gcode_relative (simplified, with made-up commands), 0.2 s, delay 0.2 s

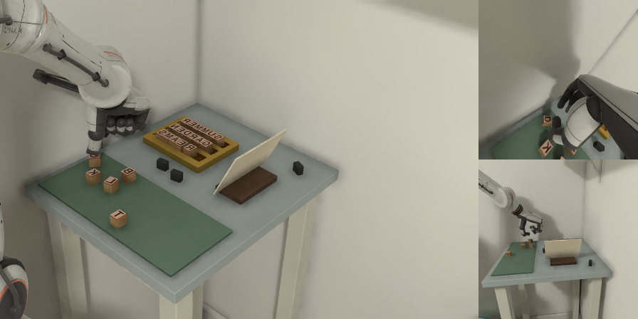R 565 219 59, 0 23 -97, 95 31 7, 11, tips 25 44 155, 25 89 157, 9 62 106, -14 57 94, -30 55 85. Camera -270 -539 769, 74 38 -55, 49 -87 6

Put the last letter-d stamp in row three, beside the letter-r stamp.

G91 G1 X-0.8 Y0.7 Z-3.9 A0.0 B0.0 C0.0 S10.4
